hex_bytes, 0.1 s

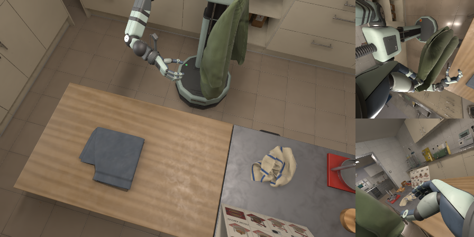R 37 779 556, 98 18 4, 5 0 -100, 50, tips 13 8 105, 17 71 106, 3 70 105, -11 71 102. L 222 469 633, -76 58 -30, -17 -62 -77, 0, tips 18 -38 104, 19 -46 107, 4 -32 102, -10 -38 102. Base. Camera 1142, 3 93 38, 100 -3 0

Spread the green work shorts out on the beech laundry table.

800800800800800800602800800800800800800800800800800800800800800800800800800FFE800800800800800800800800800800800800800800800
